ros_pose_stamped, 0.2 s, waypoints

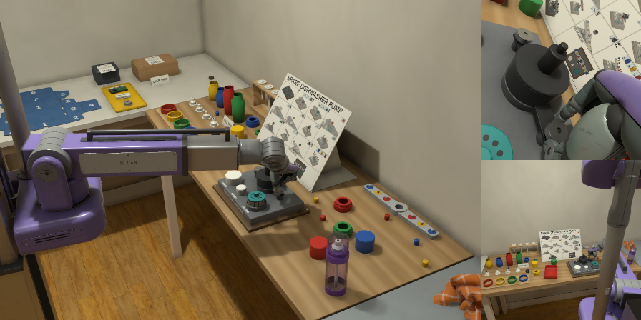R 691 -16 915, -1 0 -100, 61 79 0, 3, tips 15 30 121, 16 65 123, 7 32 76, -8 29 69, -16 30 59. Base. Camera 207 -1366 1856, 22 84 -50, 96 -28 -5
pose: {position: {x: 0.6905, y: -0.0157, z: 0.9150}, orientation: {x: -0.325, y: -0.946, z: 0.000, w: 0.007}}
gripper: {position: 0.0034}
thumb: {thumb_x: 0.0151, thumb_y: 0.0300, thumb_z: 0.1214}
index: {index_x: 0.0165, index_y: 0.0649, index_z: 0.1227}
middle: {middle_x: 0.0065, middle_y: 0.0320, middle_z: 0.0757}
ring: {ring_x: -0.0083, ring_y: 0.0286, ring_z: 0.0690}
little: {little_x: -0.0164, little_y: 0.0298, little_z: 0.0590}
base: {forward: 0.0000, left: 0.0000, turn_left: 0.000}

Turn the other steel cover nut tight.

pose: {position: {x: 0.6904, y: -0.0150, z: 0.9153}, orientation: {x: -0.526, y: -0.851, z: 0.003, w: 0.006}}
gripper: {position: 0.0000}
thumb: {thumb_x: 0.0170, thumb_y: 0.0468, thumb_z: 0.1152}
index: {index_x: 0.0183, index_y: 0.0481, index_z: 0.1186}
middle: {middle_x: 0.0065, middle_y: 0.0320, middle_z: 0.0717}
ring: {ring_x: -0.0083, ring_y: 0.0286, ring_z: 0.0650}
little: {little_x: -0.0161, little_y: 0.0309, little_z: 0.0580}
base: {forward: -0.0001, left: 0.0001, turn_left: 0.000}
